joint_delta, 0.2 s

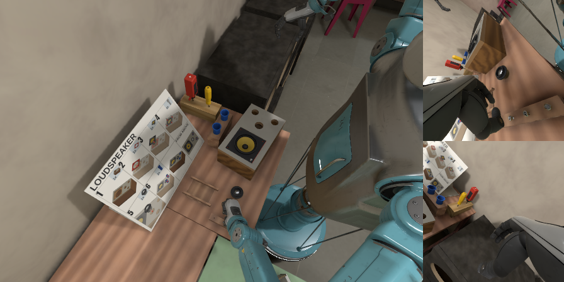R joints 13 142 -44 129 -38 6 162, 332 -460 1137, 0 0 -100, 100 0 0, 57, tips 15 11 124, 21 82 125, 4 83 125. L joints 75 63 -121 111 20 -13 17, 385 240 857, 32 9 -94, -27 96 0, 5, tips 18 -32 106, 18 -61 108, 6 -43 74. Torso joints 399. Base. Camera 378 436 1734, 15 -48 -87, -95 -30 0

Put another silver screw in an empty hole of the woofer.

R499500500500500499500501t499500500i500500500m500500500 L446519548477474504524499t499500500i499501500m500500500
